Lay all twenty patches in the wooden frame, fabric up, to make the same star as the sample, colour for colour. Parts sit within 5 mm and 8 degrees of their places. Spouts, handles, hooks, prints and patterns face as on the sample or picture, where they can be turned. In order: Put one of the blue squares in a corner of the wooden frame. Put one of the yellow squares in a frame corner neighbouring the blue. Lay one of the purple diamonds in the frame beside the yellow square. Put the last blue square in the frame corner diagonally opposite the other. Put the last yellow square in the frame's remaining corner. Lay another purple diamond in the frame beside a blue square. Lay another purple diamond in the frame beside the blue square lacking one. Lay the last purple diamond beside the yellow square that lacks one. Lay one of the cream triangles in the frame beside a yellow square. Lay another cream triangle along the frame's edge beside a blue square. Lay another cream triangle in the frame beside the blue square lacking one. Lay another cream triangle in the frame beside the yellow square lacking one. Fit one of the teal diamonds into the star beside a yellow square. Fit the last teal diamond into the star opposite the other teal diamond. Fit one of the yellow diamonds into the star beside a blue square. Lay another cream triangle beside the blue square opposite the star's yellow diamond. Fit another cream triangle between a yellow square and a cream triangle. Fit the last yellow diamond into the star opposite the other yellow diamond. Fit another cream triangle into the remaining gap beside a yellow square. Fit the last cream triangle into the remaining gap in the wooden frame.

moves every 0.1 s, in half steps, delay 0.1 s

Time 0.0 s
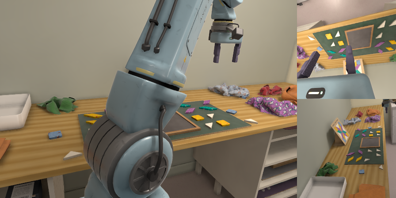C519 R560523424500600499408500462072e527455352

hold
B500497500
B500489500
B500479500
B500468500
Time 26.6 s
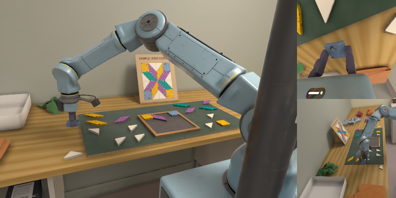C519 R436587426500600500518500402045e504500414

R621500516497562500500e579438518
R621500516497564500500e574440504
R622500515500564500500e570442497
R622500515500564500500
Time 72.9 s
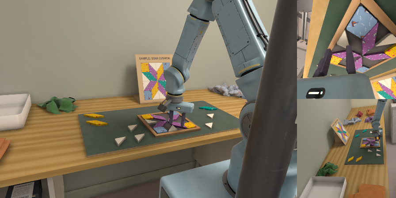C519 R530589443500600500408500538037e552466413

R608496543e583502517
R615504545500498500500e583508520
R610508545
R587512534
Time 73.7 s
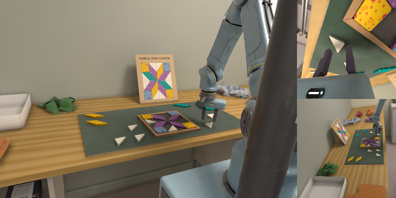C519 R567591458500600499407500537037e578469420

R500506500
hold
hold
hold
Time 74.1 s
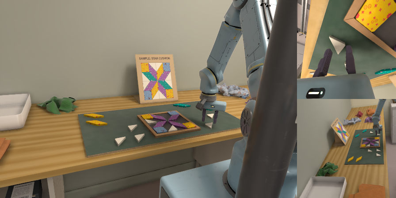C519 R567593458500600499407500537037e578470421

R502506499500498500500
R503514498
R503518498
R502516499
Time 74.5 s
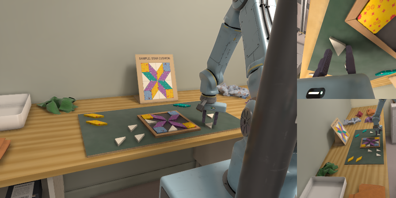C519 R567595458500600499407500536037e578471422

R500512500
R500506500500500500492
R500502500
hold
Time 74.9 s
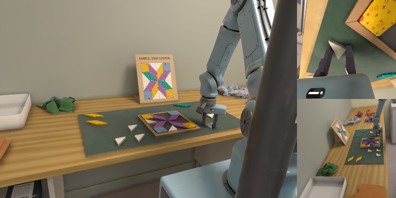C519 R567597457500600499407500536031e578472424

hold
R500500500500500500497
R500492500
R500482500500500500508
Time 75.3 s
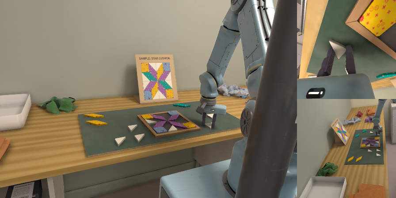C519 R567597457500600499407500536030e578472424

R497470502
R489464506
R468466514
R443472528
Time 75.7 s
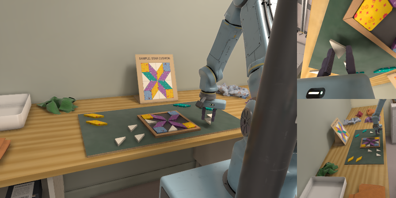C519 R566590458500600499407500536030e578469420

R416484541
R398496548500502500500
R389502552e440530530
R387500553e441536532
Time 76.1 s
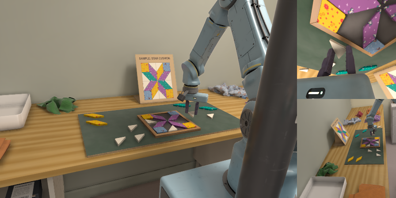C519 R546587468500600499407500537029e568470422

R392502552e440540530
R396508549501502502500e442544529
R418514540
R443516528
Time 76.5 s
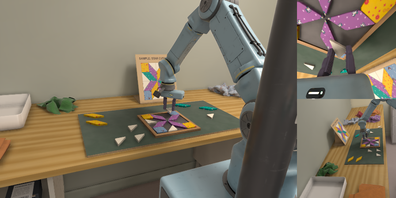C519 R523588479500600499407500538029e555479429

R471516515
R491514504500500500500
R498510501
R500506500
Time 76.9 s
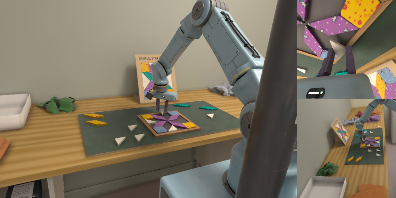C519 R517591482500600499407500538029e549485432

hold
hold
hold
R503502500
R503506500
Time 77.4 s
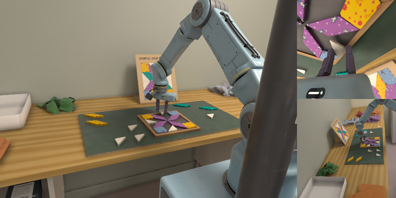C519 R517592482500600499407500538029e549485432

R503514500
R502518499
R500512500
R500504500500500500510
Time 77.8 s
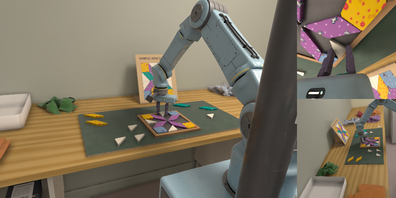C519 R518595482500600499407500538029e549486433

R500502500500500500504
R500500500
R500494500
R500486500500500500503
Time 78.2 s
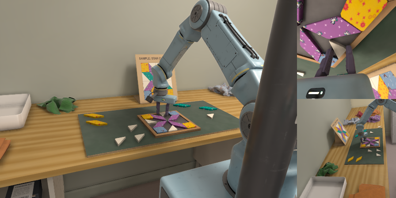C519 R518595482500600499407500538033e549487433

R503478500
R508472501
R530474503
R552480503
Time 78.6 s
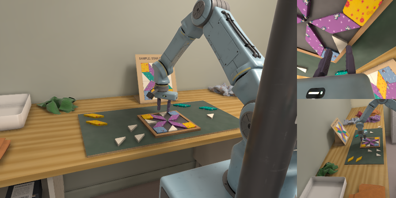C519 R519590482500600499407500538036e550484432

R579488505500502500500
R596496507
R604500508500502500500
R606498507e569490498
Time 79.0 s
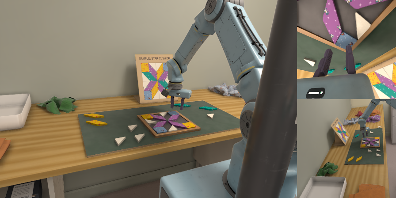C519 R538588483500600499408500539036e560480430

R605500506500502500500
R608502506
R602502508500502500500
R599506508
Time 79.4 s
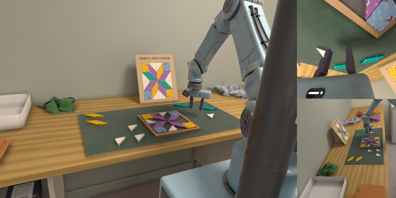C519 R561588485500600499408500540036e574479430

R576512505
R552516503
R527516502
R511514502
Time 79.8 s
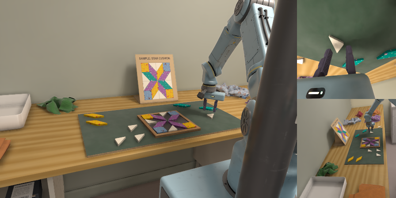C519 R576591485499600499409500541036e584480430

R503510500
R500506500
hold
R500502500
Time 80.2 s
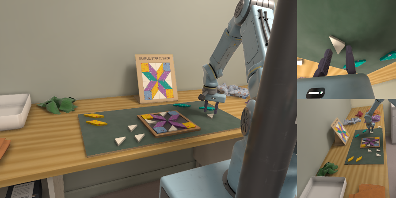C519 R576593486500600499409500541036e585481431

hold
hold
R502506499500502500500
R503512498
R502518499
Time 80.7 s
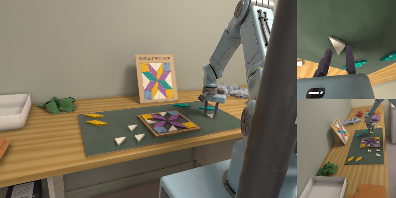C519 R577594485500600499409500542036e585482432

R502518499
R500512500
R500506500502500499492
hold
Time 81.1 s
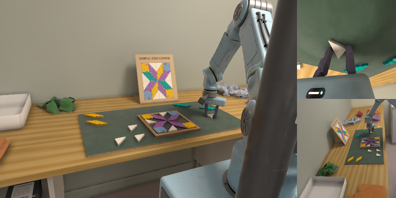C519 R577597485500600499409500542036e585484433

hold
hold
R500498500
R500490500
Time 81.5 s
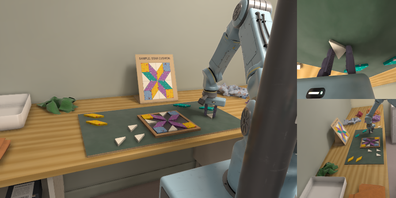C519 R577597485500600500409500541030e585484433

R500482500
R499470498500502500500
R496464498498506501500
R487466493498518501500e494478482
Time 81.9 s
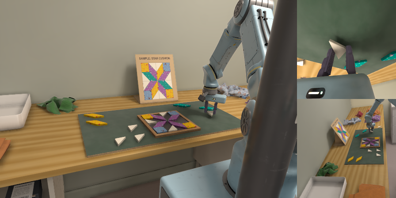C519 R577592485500600500410500543030e584481431

R477472490500532500500e482478483
R467484483500548500500
R459496479500560500500
R456500476500564500500
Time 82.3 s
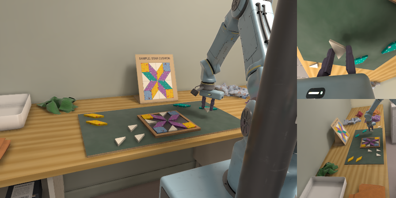C519 R571587482500600500426500567030e580476428

R453500475500564500500
R455500474500566500500
R455500477500566500500
R455500477500566500500
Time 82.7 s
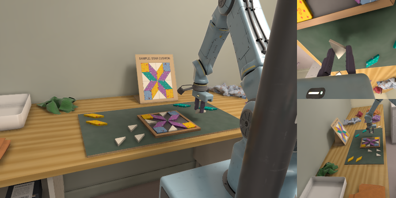C519 R561587476500600500468500595030e568473425

R456502476500566500500
R456504476498564501500
R460506478498560501500e457498490
R468512484500546500500e466502495
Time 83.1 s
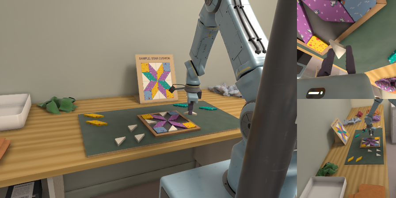C519 R551588471500600500517500598030e556472422

R479516489500532500500e476506501
R488516494500518500500e485508504
R495514496500506500500e495508506
R499512498
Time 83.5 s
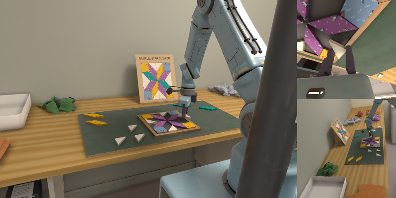C519 R547591469500600500538500593030e550473422

hold
R501502502
hold
R500500500
hold
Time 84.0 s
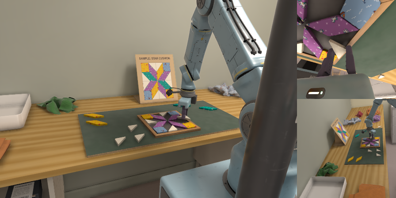C519 R547592469500600500538500593030e550474423

hold
R500502497
R500506497
R500512500
R500516500
